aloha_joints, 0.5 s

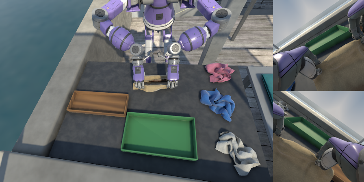R joints 123 36 -112 97 44 -53 84, 631 -113 895, 13 5 -99, 99 0 13, 0, tips 15 43 122, 20 57 125, 4 54 124, -12 51 121. L joints 114 29 -102 96 39 -65 88, 620 54 883, 13 -4 -99, -99 -6 -13, 0, tips 16 -44 122, 22 -56 125, 4 -54 124, -13 -51 122. Torso joints 399. Base. Camera 1129 -38 1647, -52 -12 -85, -7 99 -11
[1.994, 0.506, -1.777, 1.669, 0.675, -1.130, 1.533, 0.00, 0.016, -0.044, 0.122, 0.022, -0.056, 0.125, 0.004, -0.054, 0.124, -0.013, -0.051, 0.122, 2.148, 0.637, -1.955, 1.692, 0.764, -0.920, 1.469, 0.00, 0.015, 0.043, 0.122, 0.020, 0.057, 0.125, 0.004, 0.054, 0.124, -0.012, 0.051, 0.121, 0.399, 0.000, 0.000, 0.000]

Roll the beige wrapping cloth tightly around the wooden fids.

[2.023, 0.557, -1.764, 1.829, 0.645, -1.227, 1.591, 0.00, 0.018, -0.060, 0.115, 0.020, -0.043, 0.120, 0.005, -0.051, 0.122, -0.013, -0.052, 0.122, 2.209, 0.713, -1.956, 1.882, 0.717, -1.009, 1.549, 0.00, 0.017, 0.059, 0.115, 0.020, 0.044, 0.120, 0.005, 0.051, 0.122, -0.012, 0.051, 0.121, 0.399, 0.000, 0.000, 0.000]
